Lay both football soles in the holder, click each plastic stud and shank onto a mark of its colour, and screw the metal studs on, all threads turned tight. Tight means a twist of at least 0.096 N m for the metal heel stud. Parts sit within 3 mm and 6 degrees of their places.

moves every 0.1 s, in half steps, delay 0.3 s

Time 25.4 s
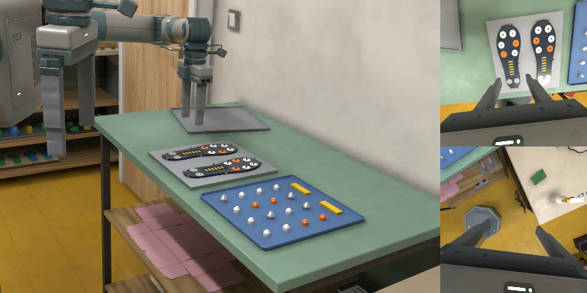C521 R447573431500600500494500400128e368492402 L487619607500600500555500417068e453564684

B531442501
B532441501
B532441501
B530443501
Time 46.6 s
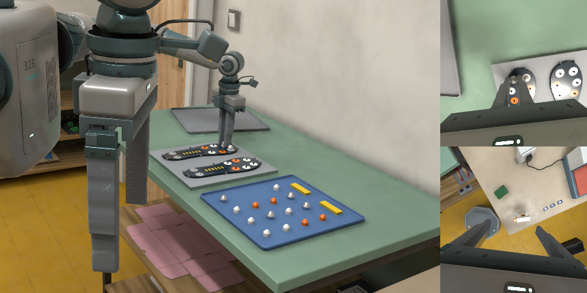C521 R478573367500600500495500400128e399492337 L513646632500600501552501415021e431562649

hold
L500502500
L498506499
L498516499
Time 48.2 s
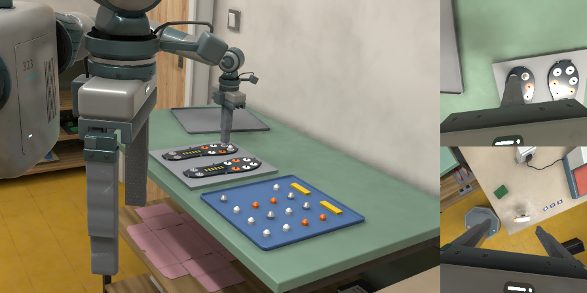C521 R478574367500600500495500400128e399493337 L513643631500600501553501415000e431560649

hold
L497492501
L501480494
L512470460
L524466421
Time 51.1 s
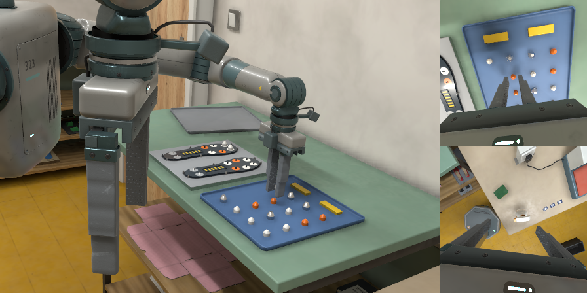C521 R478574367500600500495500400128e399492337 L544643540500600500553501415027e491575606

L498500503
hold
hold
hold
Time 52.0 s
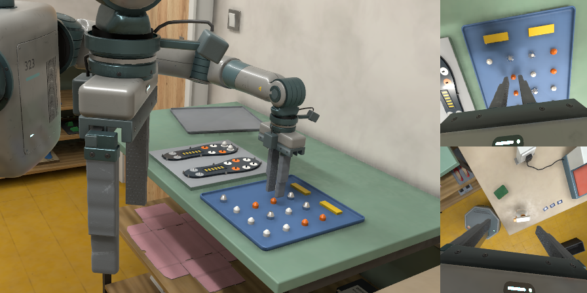C521 R478574367500600500495500400128e399492337 L544643540500600500553500415027e491575606

L499516502
hold
hold
L497500501
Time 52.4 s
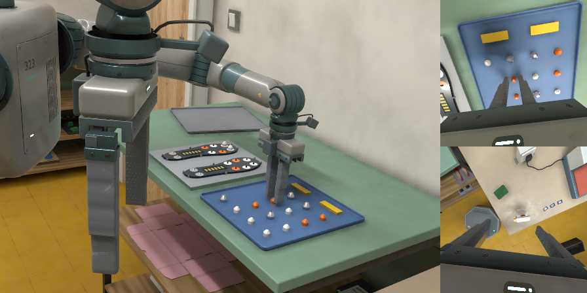C521 R478574367500600500495500400128e399492337 L544648540500600500553500415027e491578606

L497500501500500500473
hold
hold
hold
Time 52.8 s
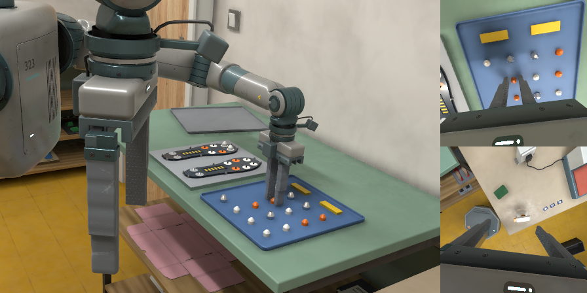C521 R478574367500600500495500400128e399492337 L544649541500600500553500415027e490578606

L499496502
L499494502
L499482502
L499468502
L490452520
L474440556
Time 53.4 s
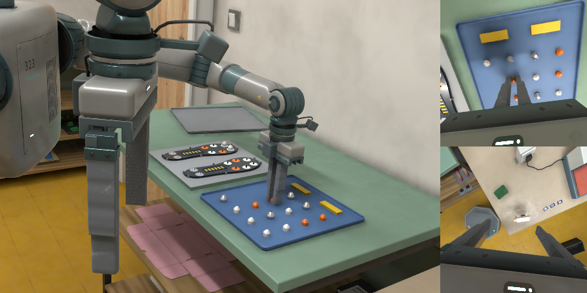C521 R478574367500600500495500400128e399492337 L544649540500600500553501415015e490578606

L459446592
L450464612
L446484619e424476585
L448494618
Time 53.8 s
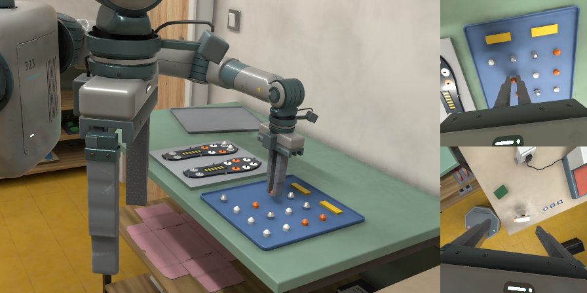C521 R478574367500600500495500400128e399492337 L543643543500600501553500415015e489575609

L448498618
L448498618
L447498617
L446498619
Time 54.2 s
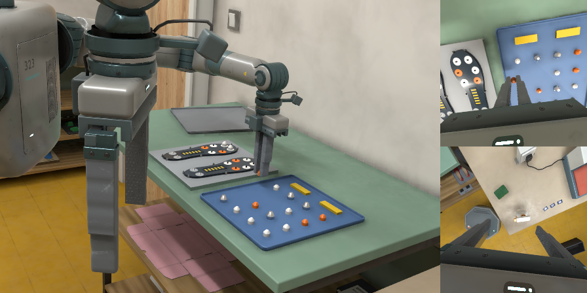C521 R477573367500600500495500400128e399492337 L535638562500600500553500415015e477571623

L448498618
L448498618
L447500617
L447500617
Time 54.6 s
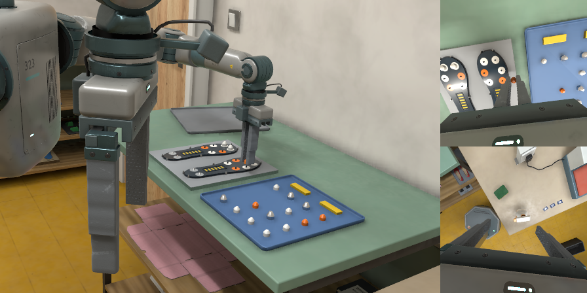C521 R478574367500600500495500400128e399492337 L527638581500600500553500415015e461568635

L448504618
L448510618
L456514597
L472510563
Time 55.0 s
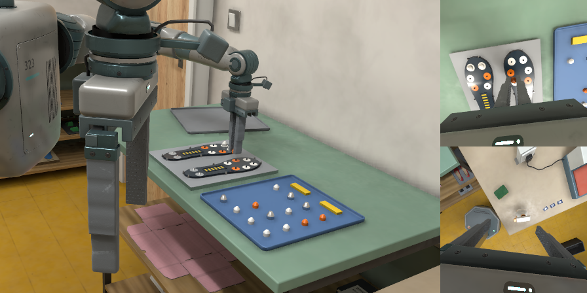C521 R478574367500600500495500400128e399492337 L519638600500600500553500415015e446564644

L486504527
hold
hold
hold
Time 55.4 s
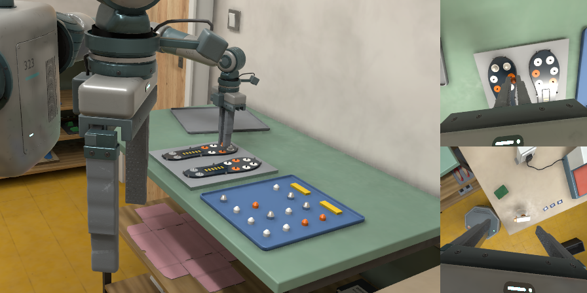C521 R477573367500600500495500400128e399492337 L511640617500600500553500415015e433561648

hold
hold
hold
L497496498
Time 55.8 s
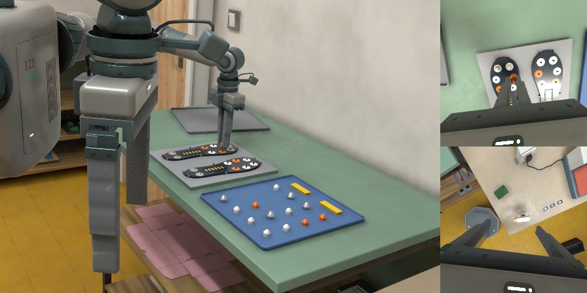C521 R478574367500600500495500400128e399492337 L511641618500600500553500415015e433561648

hold
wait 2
L498508499
L498518499
L498524499
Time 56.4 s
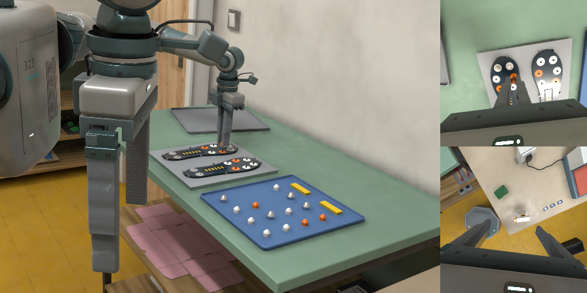C521 R478574367500600500495500400128e399492337 L511640618500600500553500415015e433561648

L500522500
L500520500
L497518501
hold
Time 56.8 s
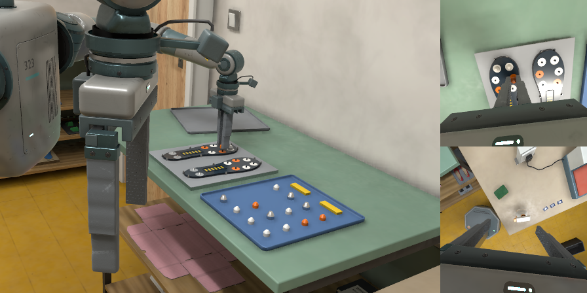C521 R478573367500600500495500400128e399492337 L511643618500600500553500415015e433561648

hold
hold
hold
L498504499500500500510
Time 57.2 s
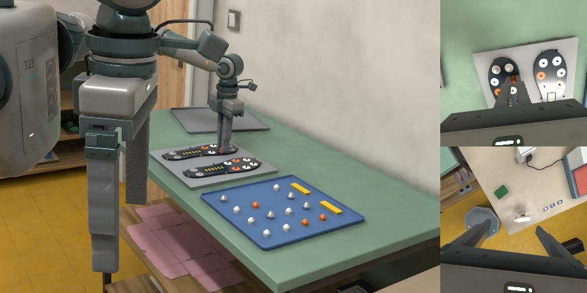C521 R478573367500600500495500400128e399492337 L511646618500600500553500415015e433562648

L498504499500500500506
L498498499
L498480499
L497464498
L498464499
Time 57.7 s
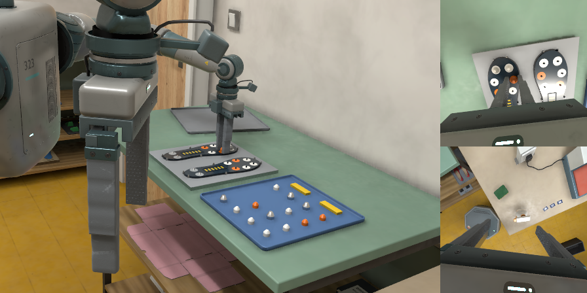C521 R478574367500600500495500400128e399492337 L511646618500600500553500415021e433562648

L498474499500500500479
hold
L498496499
L497502501
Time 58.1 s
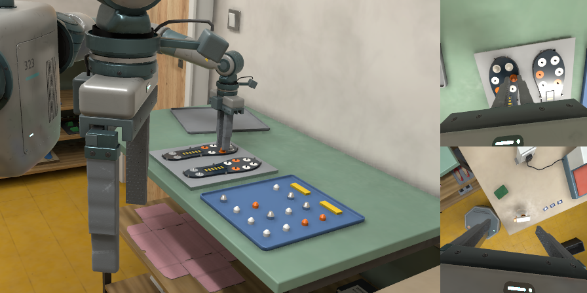C521 R478573367500600500495500400128e399492337 L511643618500600500553500415021e433561648

L497508501
L497516501
L498524499
L498530499
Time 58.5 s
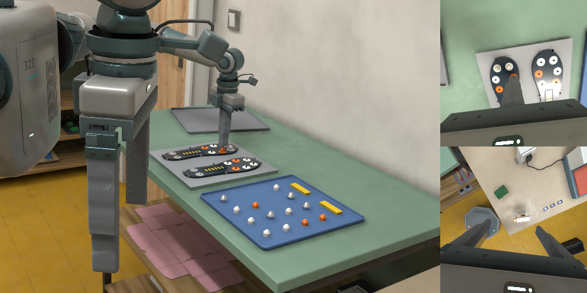C521 R478573367500600500495500400128e399492337 L511641618500600500553500415000e433561648

L498536499
L498538499
L497534501
L497522501
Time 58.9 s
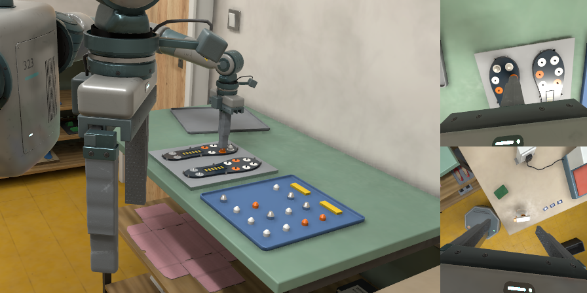C521 R477573367500600500495500400128e399492337 L511643618500600500553500415000e433562648

L497508501
L497504501
hold
hold
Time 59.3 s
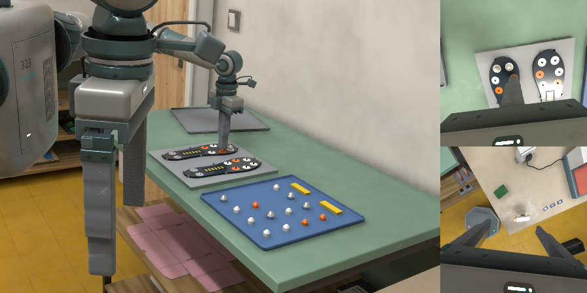C521 R477574366500600501495501400128e399492337 L511643618501600501553500415000e433562648

hold
hold
hold
L498492499
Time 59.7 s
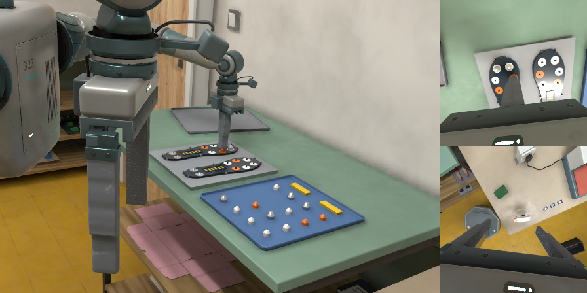C521 R478574367500600500495500400128e399492337 L511643618500600500553501415000e433562648

L504482493
L524470463e533496492
L546466427e569506478
L563472398
L570484386500500500527
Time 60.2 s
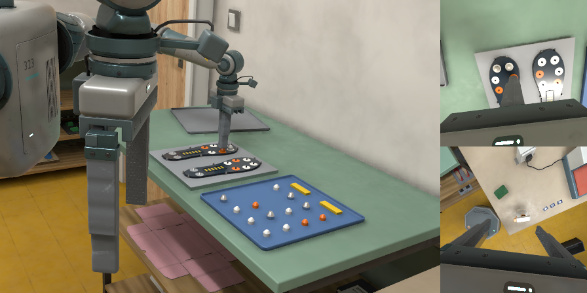C521 R478574367500600500495500400128e399492337 L511642618500600500553500415000e433562648

L574494383
L574498383
L573498385
L573498385
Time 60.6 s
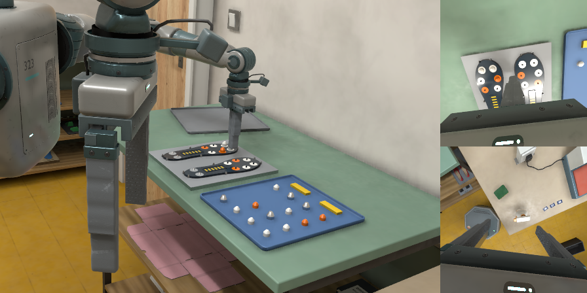C521 R478573367500600500495500400128e399492337 L520638604500600500553500415000e445563644

L573498385
L574504383
L573518385
L570532390
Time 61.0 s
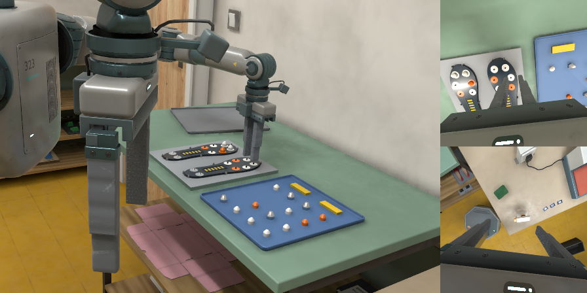C521 R478573367500600500495500400128e399492337 L532638585499600500553501415027e463568634

L549528422
L526516457
hold
hold
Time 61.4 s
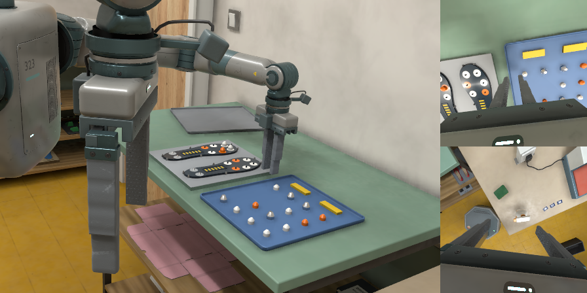C521 R478574367500600500495500400128e399492337 L545640567499600500553501415027e480572621

hold
hold
hold
hold
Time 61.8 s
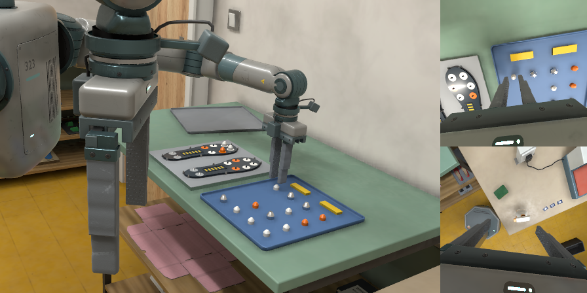C521 R477574367500600500495500400128e399492337 L548643561500600500553500415027e483573616

L499500502
hold
hold
hold
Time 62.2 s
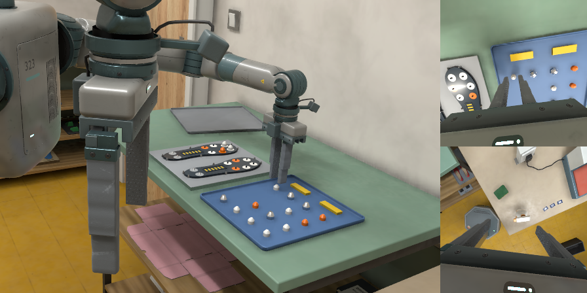C521 R478574367500600500495500400128e399492337 L548643561500600500553500415027e483573616

L499514502
L497530501
L497536501
L498530499
L500516500
hold
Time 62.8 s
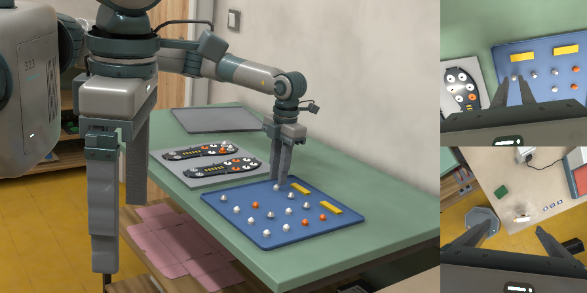C521 R478574367500600500495500400128e399492337 L548645561500600500553500415027e483574616

hold
L497500501
L497500501500500500473
hold
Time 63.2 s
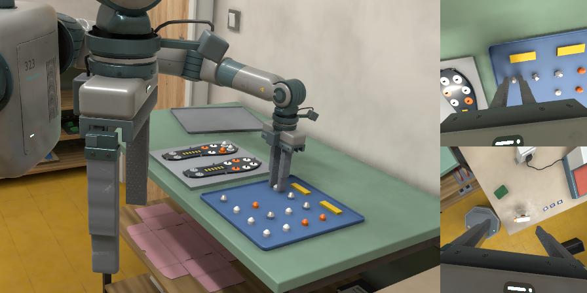C521 R478574367500600500495500400128e399492337 L548649561500600500553500415027e483576616

hold
hold
L497496501
L497494501
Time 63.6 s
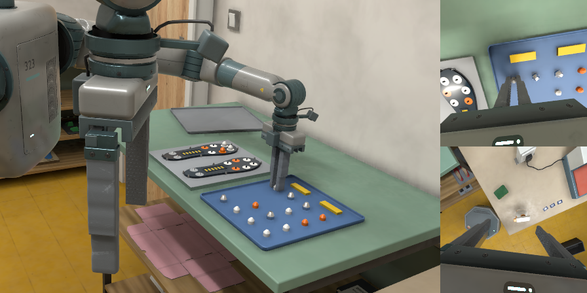C521 R478574367500600500495500400128e399492337 L548649561500600500553500415015e483576616

L499482502
L499468502
L487452518
L466440550
L448444581e443462564
L434462600
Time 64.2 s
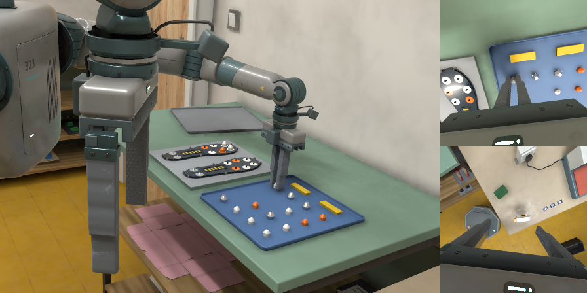C521 R478574367500600500495500400128e399492337 L548647561500600500553500415015e483575616

L431484605
L429496604
L431498605
L431498605
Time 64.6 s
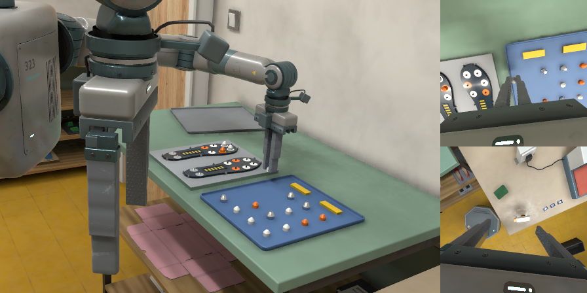C521 R478574367500600500495500400128e399492337 L542639571500600500553500415015e475570625

L431498605
L429498604
L429498604
L430498603
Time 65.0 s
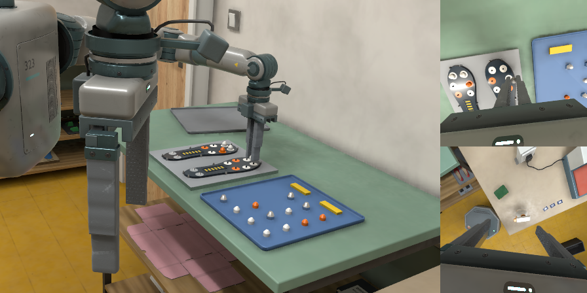C521 R478574367500600500495500400128e399492337 L531638589500600500553500415015e460567636

L432498604
L431500605
L431506605
L429512604
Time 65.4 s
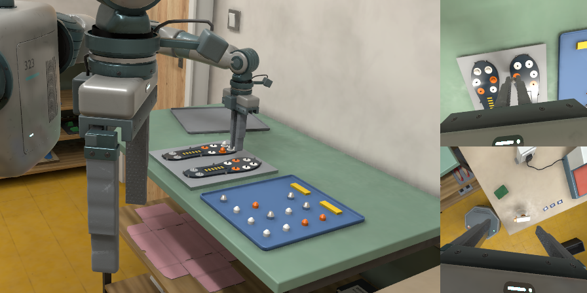C521 R477573367500600500495500400128e399492337 L519638606500600500553500415015e444564644

L442514586
L463508555
hold
hold
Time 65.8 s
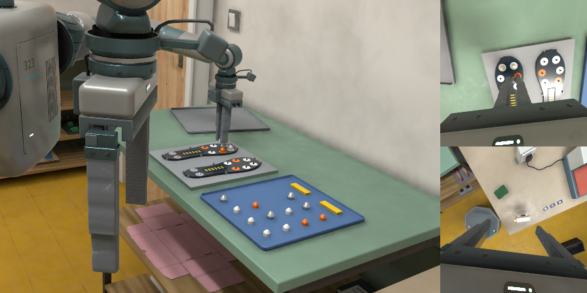C521 R478573367500600500495500400128e399492337 L508639623500600500553500415015e428559649

hold
hold
hold
hold
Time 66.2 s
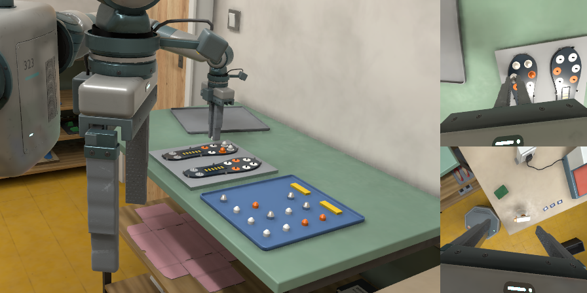C521 R478573367500600500495500400128e399492337 L504641630500600500553500415015e423557650

hold
L498496496
hold
hold
hold
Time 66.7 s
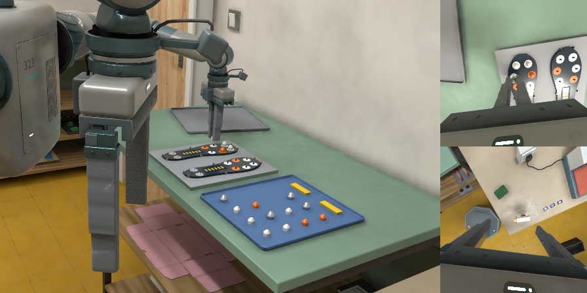C521 R478573367500600500495500400128e399492337 L504641630500600500553500415015e423557650

hold
L498510499
L498520499
L498524499
L497522501
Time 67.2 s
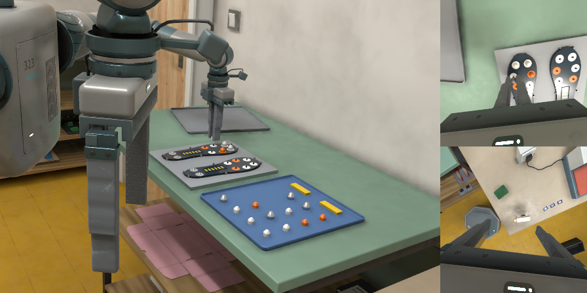C521 R478573367500600500495500400128e399492337 L504640629500600500553500415015e423557650

L497518501
L497516501
L498512499
L498506499
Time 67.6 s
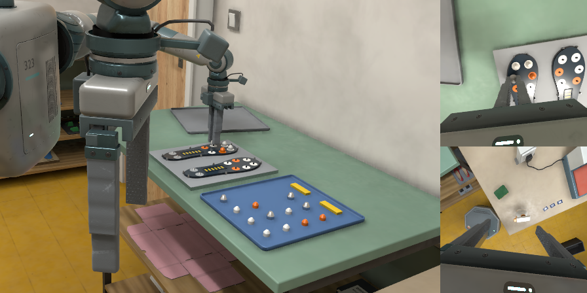C521 R478573367500600500495500400128e399492337 L504644629500600500553500415015e423558650

hold
hold
L498504499500500500510
L498504499500500500506
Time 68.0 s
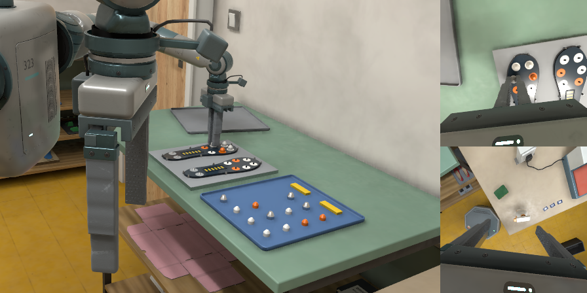C521 R477573367500600500495500400128e399492337 L504646630500600500553500415015e424558650

L498498499
L498478499
L498462499
L498464499
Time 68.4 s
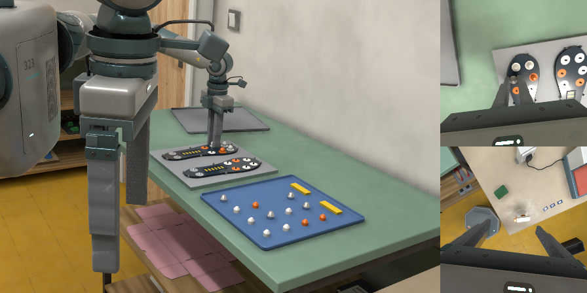C521 R478574367500600500495500400128e399492337 L504647630500600500553500415021e424558650

L498476499500500500479
hold
L497498501
L497502501
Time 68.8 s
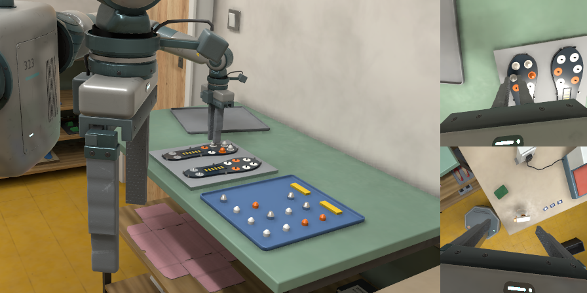C521 R477573367500600500495500400128e399492337 L504642629500600500553500415006e423558650

L497506501
L498514499
L498524499
L498530499
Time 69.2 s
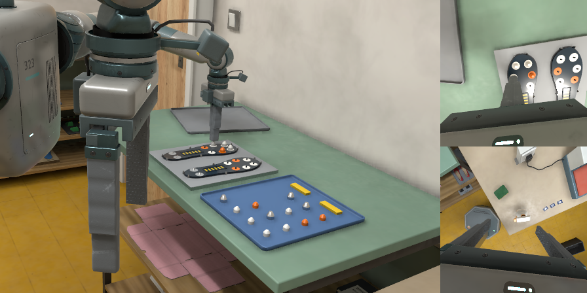C521 R478573367500600500495500400128e399492337 L504642630500600500553500415000e423557650

L498536499
L498538499
L497536501
L497522501
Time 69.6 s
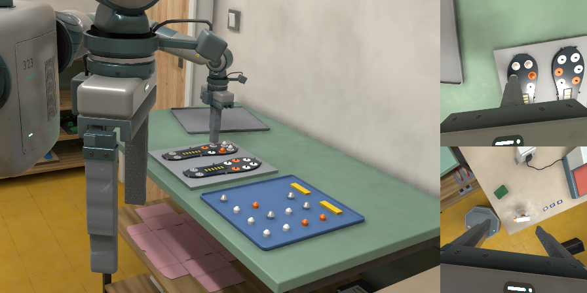C521 R477573367500600500495500400128e399492337 L504643630500600501553500415000e423558650

L497508501
L497504501
hold
hold
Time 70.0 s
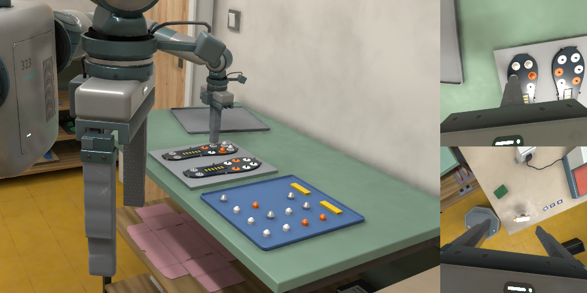C521 R477574366500600501495501400128e399492337 L504643630500600501553501415000e424558650

hold
hold
hold
L498492499
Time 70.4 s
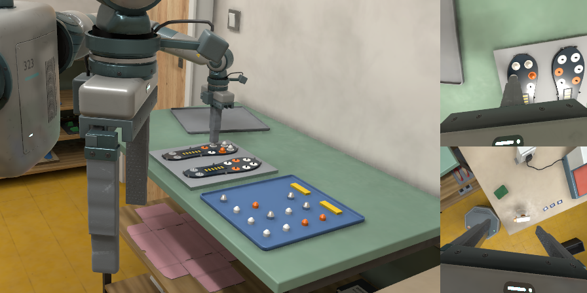C521 R478574367500600500495500400128e399492337 L504643630500600500553501415000e423558650

L500482493
L504470458
L510466420
L513474387
L516484375500500500527e564514487
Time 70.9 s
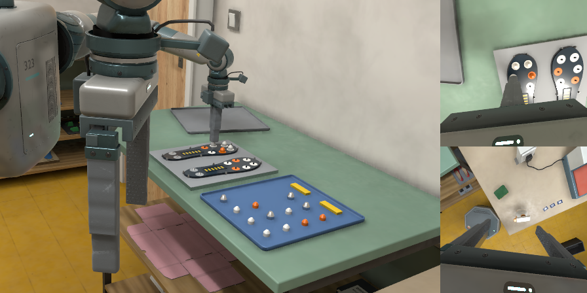C521 R478573367500600500495500400128e399492337 L504642629500600500553500415000e423558650

L518494371e571518482
L518496371
L517498373
L515498372
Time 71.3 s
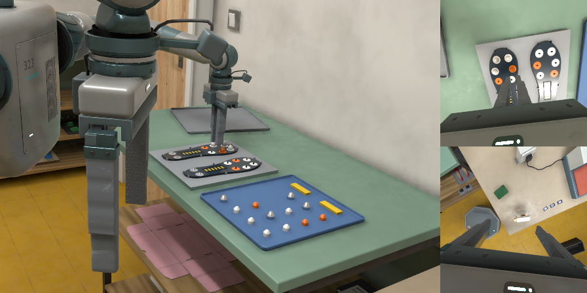C521 R478573367500600500495500400128e399492337 L506638612500600501553501415027e429560649

L515498372
L516498370
L518498371
L517498373
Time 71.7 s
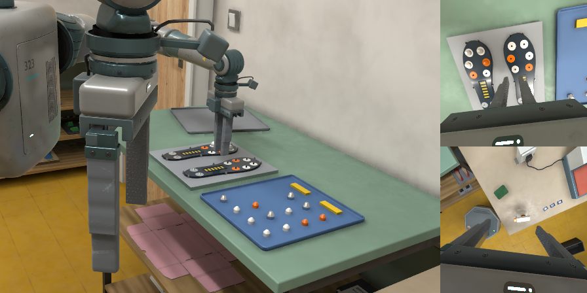C521 R478573367500600500495500400128e399492337 L510638591500600501553501415027e442563645

L517498373
L515500372e600522429
L515500372
L517500373
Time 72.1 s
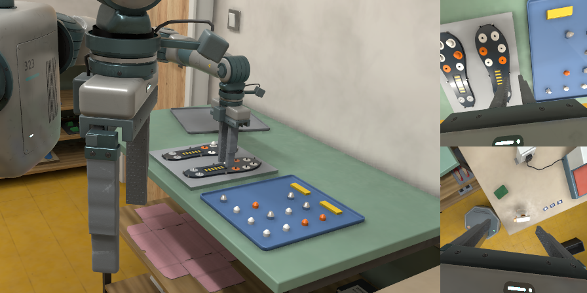C521 R478574367500600500495500400128e399492337 L513638570500600501553501415027e458568637

L517500373
L517504373
L517518373
L515530381
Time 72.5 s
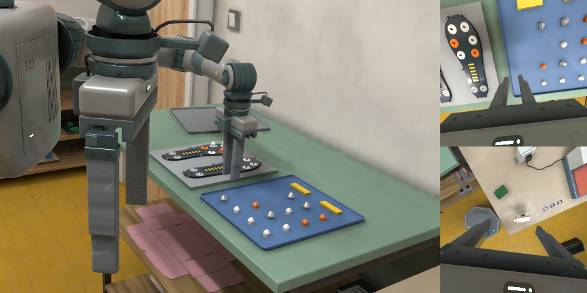C521 R478574367500600500495500400128e399492337 L516638549500600501553501415027e474572625

L510528413
hold
hold
hold
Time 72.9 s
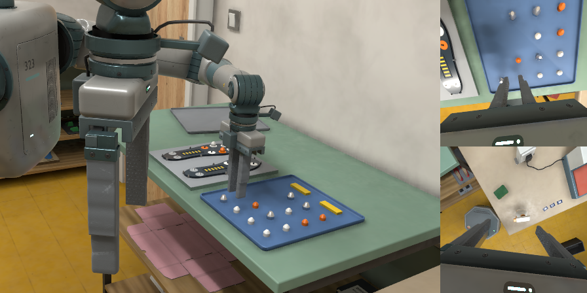C521 R478574367500600500495500400128e399492337 L519641529499600501553501415027e488577610

hold
hold
hold
hold
